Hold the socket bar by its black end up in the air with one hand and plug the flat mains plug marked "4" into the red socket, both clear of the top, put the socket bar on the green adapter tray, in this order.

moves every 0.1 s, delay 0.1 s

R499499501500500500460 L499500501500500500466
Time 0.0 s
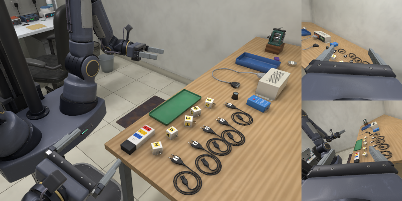C536 R467601341544507590581540457110e385550317 L508602472595507471473479406110e436524472

R501500501499500498460 L500503495500504501500
R503500502498500496460 L501507486500509502500
R505501503498500493460 L502511478501513504500
R507502503497500492468 L501514474501516504500
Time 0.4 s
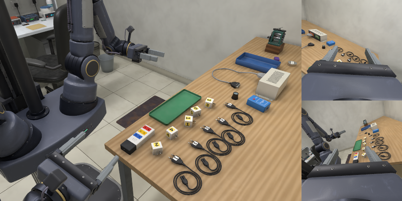C536 R468601341544507590583536457080e386550317 L509604468592509462465478409080e437524474

R508503503497499491500 L499515473502517504500
R508503504497499491500 L497515473502518504500
R508504503497500490500 L495515473503518504500
R507505503496500490500 L494516474503517504500
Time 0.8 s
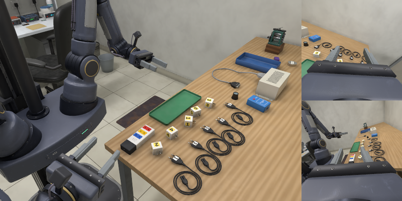C536 R471603343544505590587522456055e388553315 L509611456579516440444478420076e441526481

R507505503496500490500 L493516475504517503500
R508504504497500491500 L492516475504518503500
R508505504497500491500 L490516476505518503500
R508505503497500490500 L489517477505517502500
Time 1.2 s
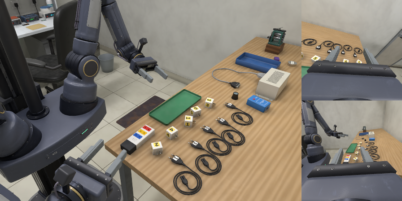C536 R475605344544503590589507456055e390556313 L506618445560524423426479436076e447529487

R507506503497499490500 L489516479505517501500
R508506503496499491500 L488517480505517501500
R508506504496500491500 L487517481506517501500
R507506504497500490500 L487517482506517500500
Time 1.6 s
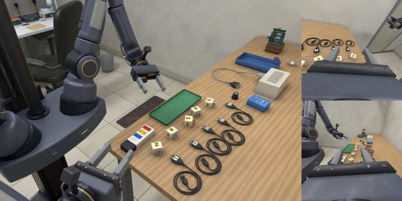C536 R479608345543501590590492457055e394560311 L501626435538531413412481456076e453533492

R507507503497500490500 L486517483506517500500
R508507503497500490500 L486518484506517500500
R508506503497500491500 L486517486506517499500e516511507
R507507503496499491500 L486518487507517498500
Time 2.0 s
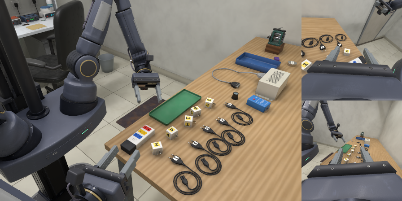C536 R483611347543498590588477458055e397564310 L496634428515539409404485478076e460538494

R507507504496499490500 L486518488507516498500
R507507503497500490500 L487517489506516498500
R507507503497500491500 L487517491506517497500
R507508503496500491500 L487518492507516496500
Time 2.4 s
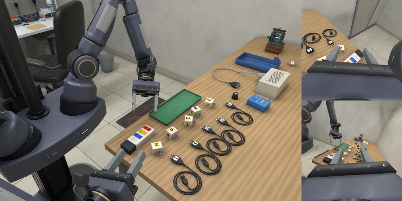C536 R486615348542497591583462460055e400569308 L491642422494547412401489501076e468542496

R508508503496500490500 L488518492507516496500
R507507503497500491500 L489517493507516496500
R507507503497500491500 L490517494506516496500
R507508504497499490500 L490518495506516495500
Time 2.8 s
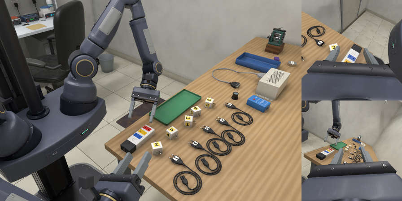C536 R490618349541496591577449462055e403574307 L486650419476557421403493525076e475546493

R508508503497499490500 L491518495506516495500
R507508503497500491500 L493517496506516495500
R506508503497500491500 L493516496506516494500
R506507503497500492500 L494515497506515494500
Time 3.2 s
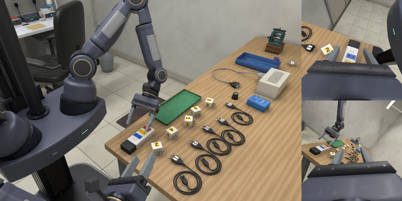C536 R494622351540494592569436466055e407580307 L483658417463566434412497547076e483550487

R505506503497500493500 L496513497505513495500
R505505503497500494500 L497511498504511495500
R504505502498500494500 L498507498502507497500
R503504502499500495500 L499502499501503498500
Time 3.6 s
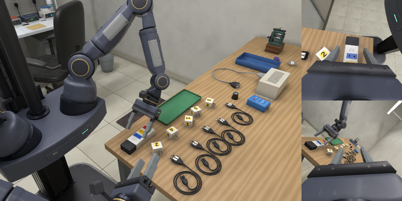C536 R497625352539493592562428469055e410584307 L481663415457573446422500563076e488552480

R501502501499500497500
R500500500 L498499501500500500500
hold
hold
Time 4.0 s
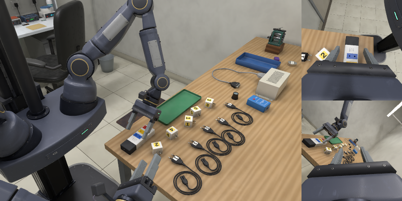C536 R498626352538493592559426469055e411586307 L481664415456573447423500564076e488552479

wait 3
R498498501
hold
hold
L497500499
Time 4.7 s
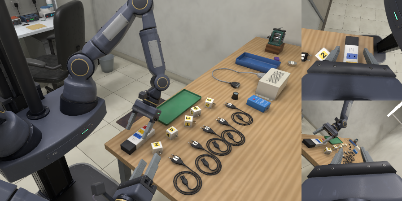C536 R497626352538493592559426469055e411585307 L481664415456573447423500564076e488552479

L491506492501500499500
L485512484
L484517482501501499500
L485520485
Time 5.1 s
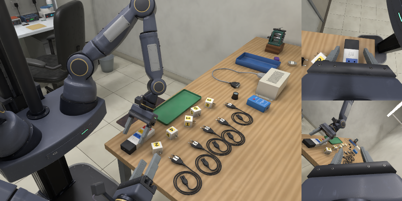C536 R497626352539493592559426469055e411585307 L476669409457574449423500564076e492556475

L488517488
L491513491
L495507495
hold
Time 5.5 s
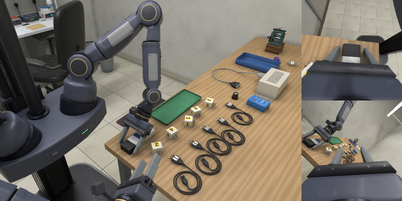C536 R497626352539493592559426469055e411585307 L473675405457574449423500564076e497562473

hold
L499499501500500500460
L499499500500500500460
L499500500500500500460
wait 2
L499499500500500500460
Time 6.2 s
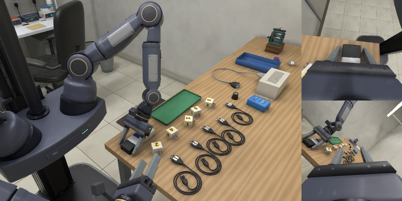C536 R497626352539493592559426469055e411585307 L472675405457574449423500564063e497562472

L499499500500500500490
L499499500500500500490
L499499500500500499490
hold
hold
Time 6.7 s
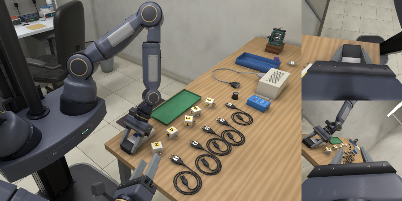C536 R497626352539493592559426469055e411585307 L472675405457574449423500564053e497562472

hold
hold
L499483501
L501467501500499501500e479472505
L506457498502497503500e472465502
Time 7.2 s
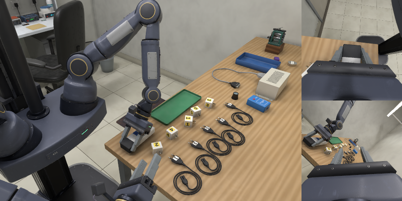C536 R497626352538493592559426469055e411585307 L473670405457574449423500564053e496560473

R499500501 L513457496505495505500e472467496
R502502507 L520467494507493507500
R505504514 L525477493509491509500
R507505519 L526484492510490510500
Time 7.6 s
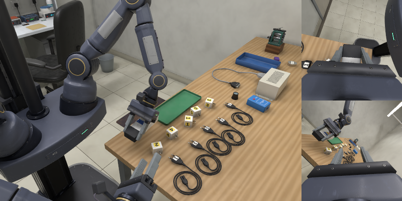C536 R498627354538493592559426469055e411586307 L480654403455575451418488556053e485546472

R508506522 L526486492510489510500
R509507525 L527487492510489509500
R509507525 L527487492509490509500
R510507525 L526486492509490509500
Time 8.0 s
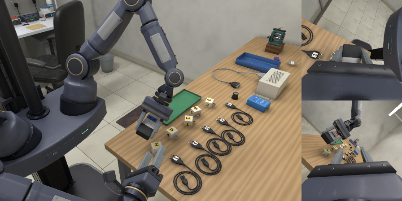C536 R503630365538493592559426469055e416588310 L493648399451574455414466537053e485546464

R510508525 L526486492510490509500
R509507524 L526486492510490509500
R508506523 L526487492509489510500
R507506521 L526487492509489510500
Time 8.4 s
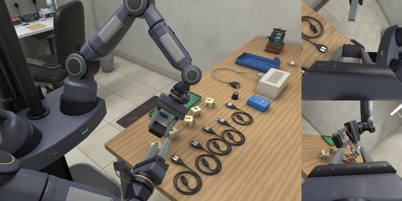C536 R507633374538493592559426469055e420591312 L504643396447574457415451520053e487548460

R507505518 L524487493509491508500
R506504515 L520489493508492507500
R504503512 L514492495506494505500
R501501507 L508495498503497503500
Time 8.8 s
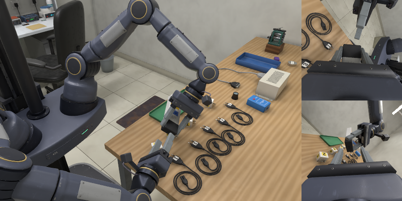C536 R510636382538493592560426469055e425593315 L514638393444572459421439502053e491552454

R500500502 L502497499
L499499499500499500500
L499499500
hold
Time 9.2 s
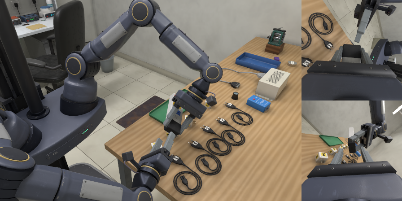C536 R510636383538493592559426469055e426594316 L515637393443571459422437499053e492554453

hold
R505497516 L499499500
R511496532
R514496541
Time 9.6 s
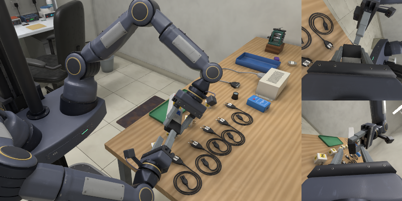C536 R512635387538493592559426469055e426594317 L515637393443571459422438499053e492554453

R515496539
R513496533
R509497524500500500460
R504498513500500500460
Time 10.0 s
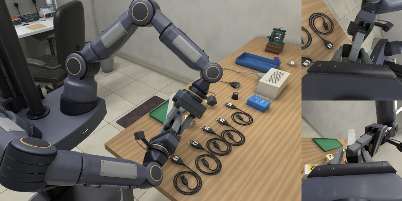C536 R518634403538493592559426469055e434595324 L516637393443571459422438499053e492554453

R500499504500500500460
R499499500
R499499500
R499499500500500500460
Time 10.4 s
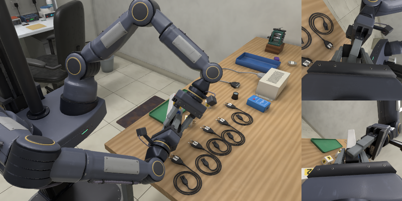C536 R519634405538493592560426469033e435596326 L515637393443571459422438499053e492554453

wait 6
L499499500500500500512
hold
hold
L499498500
hold
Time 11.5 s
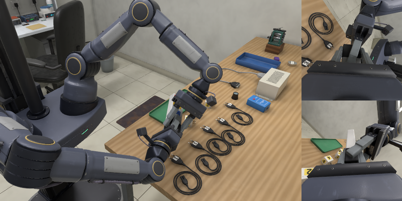C536 R519634405538493592560426470028e435596326 L515637393443571459422437499053e492554453

hold
L504492501
L515479501
L527471506501499498500
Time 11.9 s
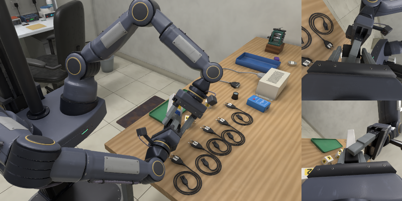C536 R519634405538493592560426470028e435596327 L516636393443571459422437499065e492554453

L536472514502496496500
L538485523503492493500
L537500532505489490500
L533511536506488489500
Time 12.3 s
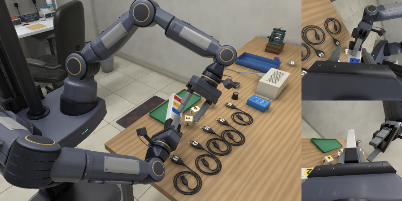C536 R519634405538493592560426470028e435596326 L531626399450576458419442493065e492554454

L533515539506487488500
L533516538506487487500
L533516539506486487500
L532515538506486488488
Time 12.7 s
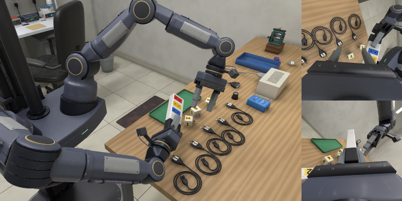C536 R519634405538493592560426470028e435596326 L546632416472586458413459472065e491552459

L532515539506487488500
L533514539506487487500e501502510
L532513538506487487500e502503510
L532515538506487488500
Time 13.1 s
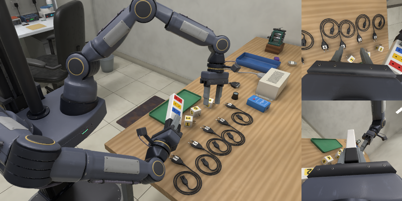C536 R519634405538493592560426470028e435596326 L561639433497593462415477452053e491552464

L533518538507487488500
L528525530506489490500
L522535516503492492500
L515538504502496495500
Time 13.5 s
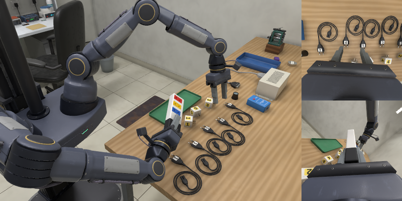C536 R519634405538493592560426470028e435596326 L574648449518594472424496436053e494556466

L508533497501498498500
L503522496
L500510497
hold
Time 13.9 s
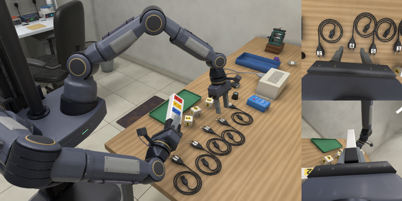C536 R519634405538493592560426470028e435596326 L579662449523594475426500432053e499564465

hold
hold
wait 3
L498498499
hold
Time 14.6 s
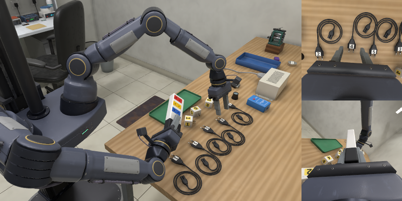C536 R519634405538493592560426470028e435596326 L580663449523594475426500432053e500565464

hold
hold
L501511497500501500500
L503523494
L504526493
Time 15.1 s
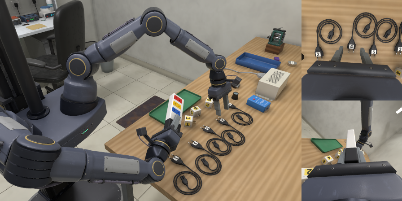C536 R519634405538493592560426470028e435596326 L580664448523594475426500433053e500566464

L503521494
L502516496
L501512497
L500505499
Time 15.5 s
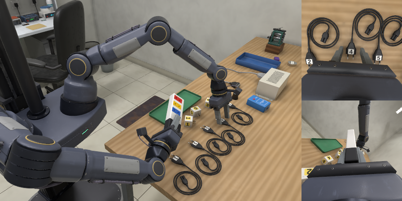C536 R519634405538493592560426470028e435596326 L582675446523594475426500433053e504573463

hold
hold
L499499499500500500460
L499499499500500500460
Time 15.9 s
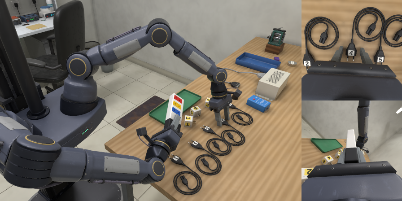C536 R519634405538493592560426470028e435596326 L582676446523594475426500433053e505575462

L499499500500500500460
L499499500500500500460
L499499502500500500468
hold
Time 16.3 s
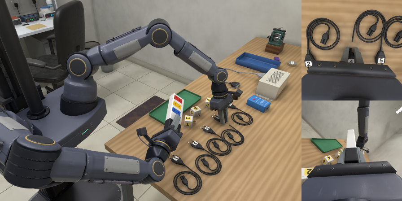C536 R519634405538493592560426470028e435596326 L583676446523594474426500433015e505575462

L496500500500500500500
hold
hold
hold
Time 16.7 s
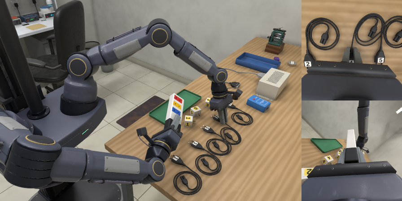C536 R519634405538493592560426470028e435596326 L582676446524594474426500433007e505575463

hold
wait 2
L498500500500500500540
L498500500500500500540
L498500500500500501540
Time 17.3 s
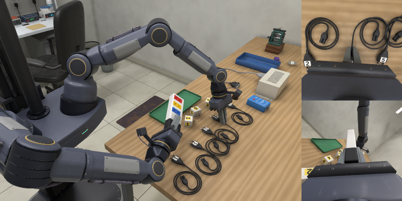C536 R519634405538493592560426470028e435596326 L582676446523594474426500433006e505575463

L498500500500500501540
L499500500500500500540
L500499500500500499530
hold
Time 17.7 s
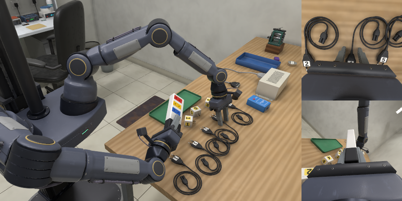C536 R519634405538493592560426470028e435596326 L582677446523594474426500433046e505575463

hold
hold
hold
L497491502
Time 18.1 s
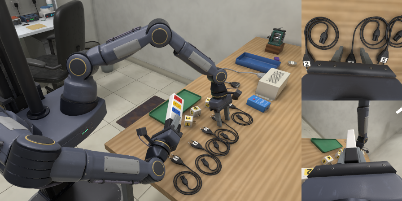C536 R519634405538493592560426470028e435596326 L582677446523594474426500433053e505575463

L493477505
L490468509
L487468513
L485475515500499500500
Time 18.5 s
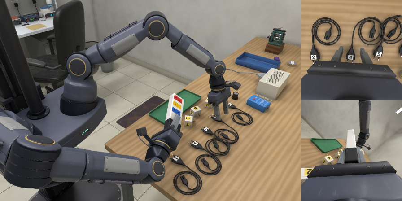C536 R519634405538493592560426470028e435596326 L579667448523594474426500433053e502568464

L483487514500498501500
L486496511
L493499506
hold
